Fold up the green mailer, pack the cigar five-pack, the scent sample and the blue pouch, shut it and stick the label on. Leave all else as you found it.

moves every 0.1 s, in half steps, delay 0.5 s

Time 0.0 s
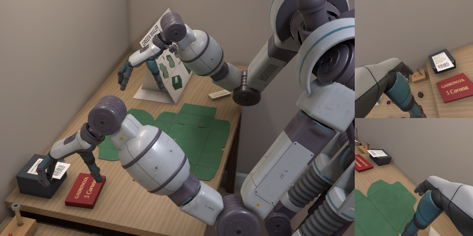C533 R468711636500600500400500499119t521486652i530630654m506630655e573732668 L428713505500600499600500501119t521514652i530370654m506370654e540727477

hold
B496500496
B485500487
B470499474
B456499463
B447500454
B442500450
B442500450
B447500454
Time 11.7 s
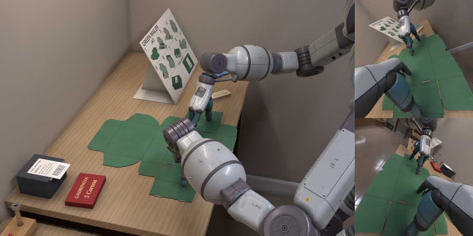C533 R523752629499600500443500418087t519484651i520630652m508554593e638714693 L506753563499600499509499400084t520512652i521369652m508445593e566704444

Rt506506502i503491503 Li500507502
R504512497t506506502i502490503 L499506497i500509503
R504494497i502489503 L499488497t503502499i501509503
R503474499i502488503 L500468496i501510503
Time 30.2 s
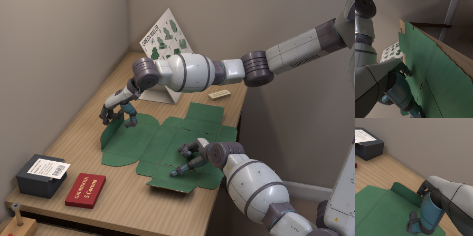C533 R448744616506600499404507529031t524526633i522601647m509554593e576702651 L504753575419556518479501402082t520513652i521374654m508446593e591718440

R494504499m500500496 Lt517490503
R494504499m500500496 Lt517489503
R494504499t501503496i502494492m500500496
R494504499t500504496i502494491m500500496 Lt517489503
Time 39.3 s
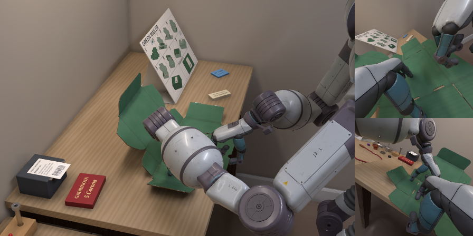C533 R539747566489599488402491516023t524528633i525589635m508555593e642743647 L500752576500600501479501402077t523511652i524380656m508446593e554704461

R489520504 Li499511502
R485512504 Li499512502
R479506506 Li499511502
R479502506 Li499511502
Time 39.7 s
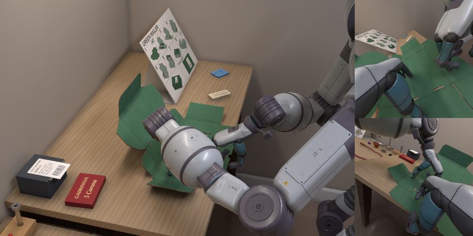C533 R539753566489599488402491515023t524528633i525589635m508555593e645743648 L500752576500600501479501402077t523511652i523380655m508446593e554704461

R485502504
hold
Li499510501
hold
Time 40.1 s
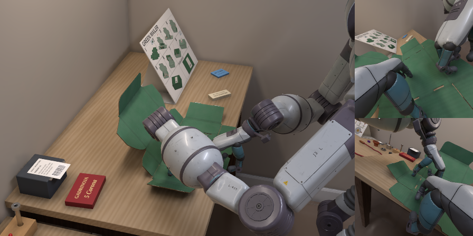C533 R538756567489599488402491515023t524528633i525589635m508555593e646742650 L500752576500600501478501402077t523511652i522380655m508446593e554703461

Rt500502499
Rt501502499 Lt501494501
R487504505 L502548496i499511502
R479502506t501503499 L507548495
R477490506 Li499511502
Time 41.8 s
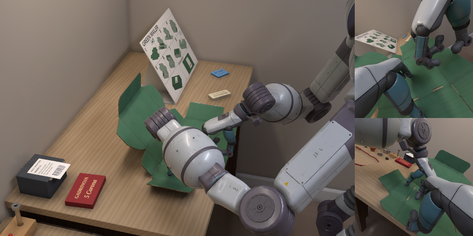C533 R531742570489599487402491515019t524532630i525589635m508555593e635740649 L500752576499600501479501402077t521510652i521380655m508446593e554704460

Li503511502
hold
R496504500 Li503511503
hold
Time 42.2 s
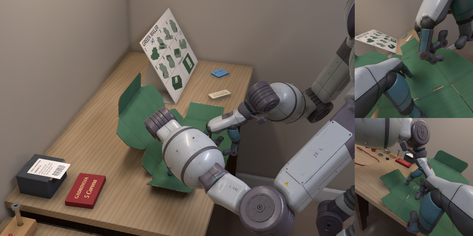C533 R534741570489599487402491515022t524529633i525589635m508555593e637741650 L500752576499600501479501402077t521510652i521380655m508446593e554704460

Li503511502
R496504500
Li503510502
hold
hold
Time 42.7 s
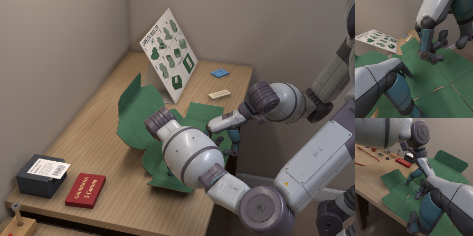C533 R534741570489599487402491515023t524528633i525589635m508555593e637741650 L500752576499600501479501402077t521510652i521380655m508446593e554704460

hold
Li503511502
R503508508502500501500
R522524528502500505500
R540540546503500513500e582492560 L504548495
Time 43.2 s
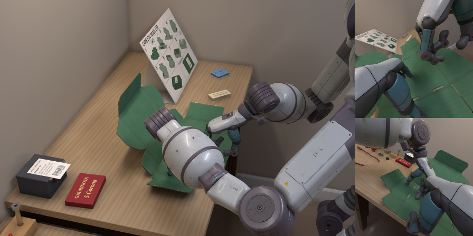C533 R534742570489599487402491515023t524528633i525589635m508555593e637741650 L500752576499600501480501402077t521510652i522380655m508446593e554704460

R540546555507502526500e606486570
R528544552509500531500e601482561 L504548497
R503536539505500516500e558484542
R480524532497500496500e503486526
R462510532490500479500e462484524
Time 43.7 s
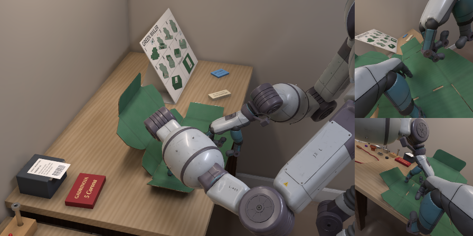C533 R537745574486598489402488515023t524528633i525589635m508555593e641741653 L500752576499600501480501402077t521510652i522379655m508446593e554704460

R460498536486498473500
R456476543486498480500
R462466546485498486500 Li502511502
R457464546487498494500
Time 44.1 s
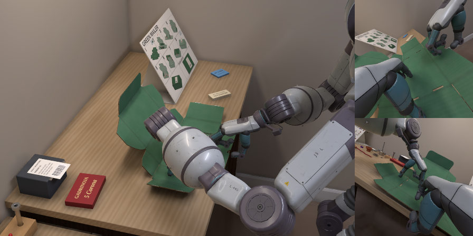C533 R542752584471596493405472514023t524528633i525589635m508555593e660737665 L500752576499600501480501402077t521510652i522380655m508446593e554704460

R451470550490498497500
R447482550489500499500t499502498 Li501511502
R441496547488500501500
R439512542488498501500t498503498e485482522
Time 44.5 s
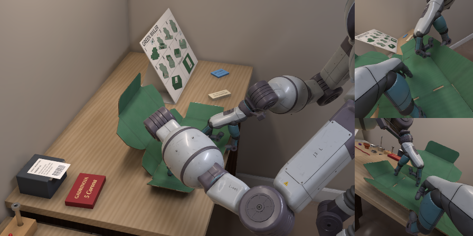C533 R535749591486598483402488515025t525527634i525589635m508555593e652733671 L500752576499600501480501402077t522510652i523379655m508446593e554704460

R443520534491498500500e485486517
R463516520496500500500t497503499
R485510508
hold
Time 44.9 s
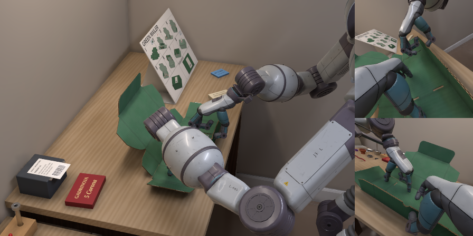C533 R526744600487596475402491515025t526526634i525589635m508555593e647729677 L500752576499600501479501402077t522510652i522380655m508446593e554704460

hold
hold
hold
hold
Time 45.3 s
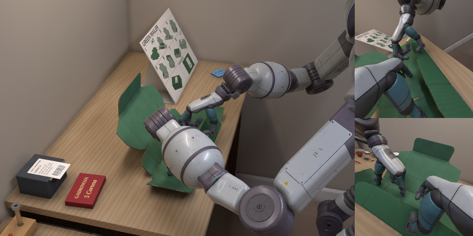C533 R518746605487595470402491515024t524527633i525589635m508555593e644726680 L500752576499600501479501402077t522510652i522380655m508446593e554704460

hold
Rt498503500
Rt498502500i500501500
R510502512502498501500t497498501i499504501
R534496526504494500500t496493507i498507506
R549494535506492501500t495487514i498508511
R553492537506492501500t495485516i497510515
R550496534506494501500t496489513i499506512
R541500529504496500500t499496507
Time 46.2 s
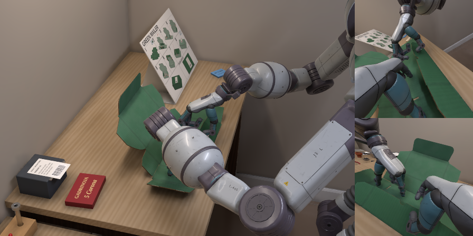C533 R518745606486595470402491515024t524528633i525589635m508555593e644726680 L500752576499600501479501402077t522510652i522380655m508446593e554704460

R535506528t503498502i500502502
R532508529t505498500
R526510528498498499500t504500500
R520508528t501501500e532468531
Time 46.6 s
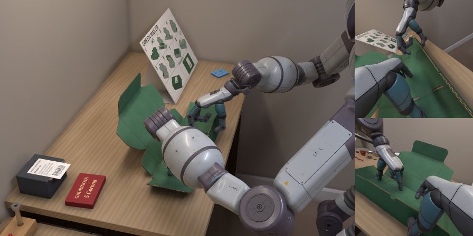C533 R528743612486596474401489510043t519514647i522600648m508555593e654721688 L500752576499600501479501402077t522510652i522380655m508446593e554704460

R510508529500496500500
R500506531500494500500
R493504532500494500500
R488500534502496501500
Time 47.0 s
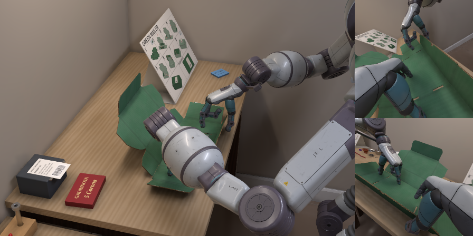C533 R537743619486596476401488509050t520509654i521605654m508555593e664716695 L500752576499600501479501402077t522510652i522380655m508446593e554704460

R472492531504502502500
R449482526506510501500
R435476515511516501500
R430476501513520502500
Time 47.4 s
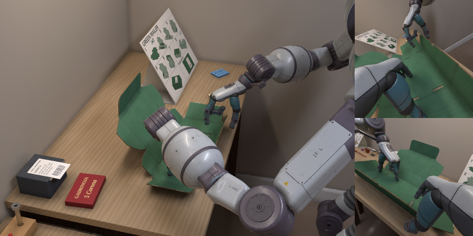C533 R541744625486596475401487506050t521510654i521605654m508555593e669709701 L500752576499600501479501402077t522510652i522380655m508446593e554704460

R432482480513518502500t500502500
R436492462511516501500
R450504447508510502500t501503500e433544442
R469512436504504500500e450536448
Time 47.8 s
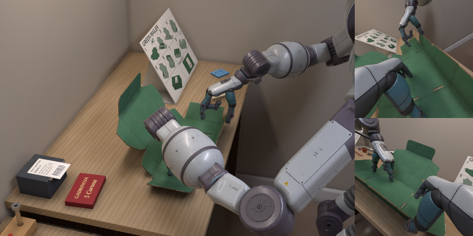C533 R536741631484596478401485507050t521509654i521605654m508555593e667707703 L500752576499600501479501402077t522510652i522380655m508446593e554704460

R492516434t502503500e472534453
R509518436500502500500e490532457
R514510453
R508494479
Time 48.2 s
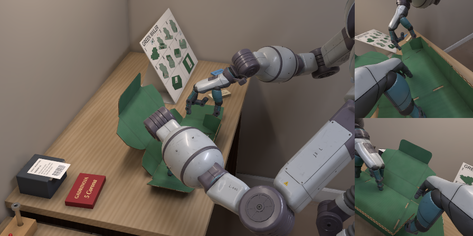C533 R522737628481597488403484518051t520508653i521605654m508555593e651717692 L500752576499600501479501402077t522510652i522380655m508446593e554704460

R493470510
R479448534 Lt504495501
R475446559496500498500t501499499
R482458578491502496500t500498500
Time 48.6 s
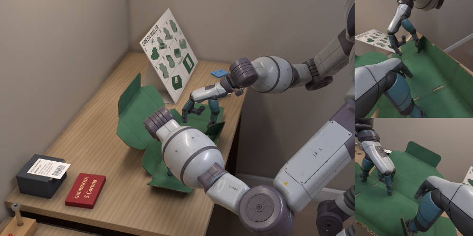C533 R520739615481598490403483520048t521512653i521605654m508555593e644724683 L500752576499600501479501402077t522510652i522380655m508446593e554704460

R489478595484502492500e528454561
R496496607478504489500e546450565
R491526609472506489500
R480556599466506488500
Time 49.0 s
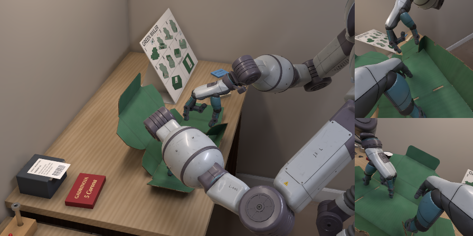C533 R520732615480598490404482520047t522512653i521605654m508555593e642724683 L500752576499600501479501402077t522510652i522380655m508446593e554704460

R462578577470506488500
R448584550478506491500
R445576508
R451560469
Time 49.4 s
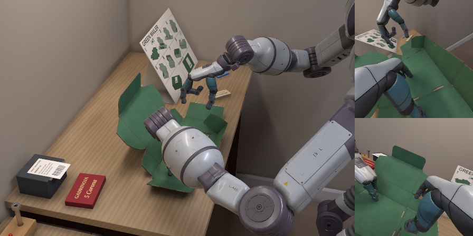C533 R519726634485597480403489524049t522510653i521605654m508555593e647714695 L500752576499600501479501402077t522510652i522380655m508446593e554704460

R477528451503500499500
R508500444505498498500i502498501
R518492451505494498500i503493502
Ri504487502 Lt499494501
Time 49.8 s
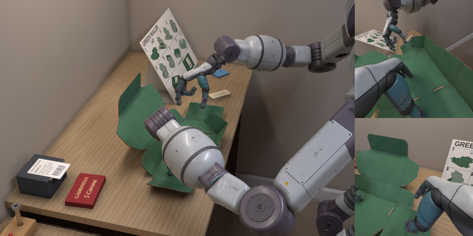C533 R513739650491591460404503528049t522510653i521605654m508555593e651712697 L500752576499600501479501402077t522510652i522380655m508446593e554704460

Ri504482502
Ri505479502 Lt498494501i502502501
Ri505477502 Li502501501
R499510475i506475502 Lt497494501i502499500
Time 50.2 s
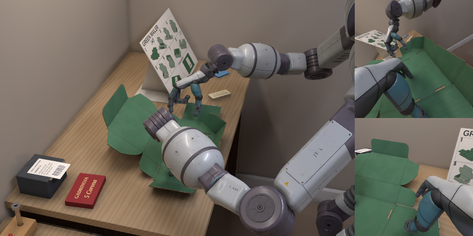C533 R509745647490592461405503532055t522510653i519616653m508555593e647717692 L500752576500600503480502402075t526511652i522385656m508446593e555704460

R513498464505490494500i506474502 Li502498499
R534484450514490489500i506472501 Li502496499
R542480432520488487500i507471501 Lt496494501i502495499
R539488417520486487500i507472500 Li502498501
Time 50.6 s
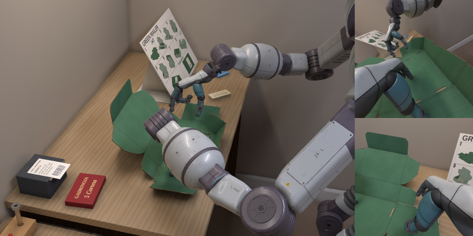C533 R510743645489592463406502533056t521510653i519618653m508555593e648717692 L500752576500600503480503402074t526511652i522388657m508446593e555704459

R521498421514488489500i501497500 Lt496494501
R508502428i497514500 Li503496499
R492516434502496496500i496517500e465518467 Lt496495501i503494499
R469522440i497511500e456518463 L502550501i503491498
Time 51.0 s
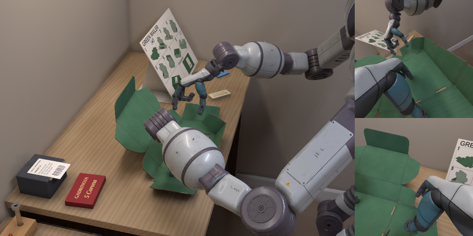C533 R513739643490595469406501534053t521510653i519613654m508555593e647717693 L500752576500600503480503402074t526511652i522387656m508446593e555704459

R455524456i499505500 Li503488497
R454524471 Lt495495501i502485496
R474496489 Li502483495
R503460504 Li502481494
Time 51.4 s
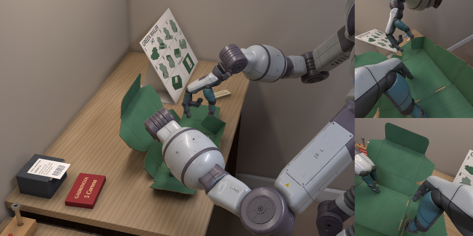C533 R520738626497598479404503529043t521510653i524594655m508555593e641720688 L500752575500600502481501402072t525509652i522386657m508446593e555704459

R524440514 Lt494496500i502480493
R532434520 Li502478493
R534452548495500506500 Li501481493
R534478581488500514500e599470566 Lt494495501i501481493
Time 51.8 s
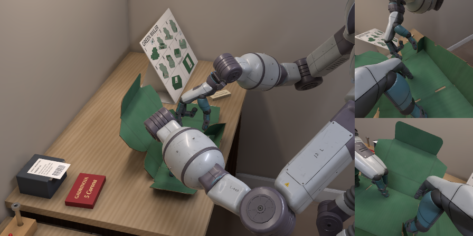C533 R513742616498598479404504529049t521510653i522605655m508555593e632723680 L500752575499600501481501402072t525509652i523386657m508446593e555704460

R536504604481500515500 Li501487495
R534516612478498514500 Li500488495
R530526615477498511500 Li500489495
R528530616477500506500 Lt495494501i500497499
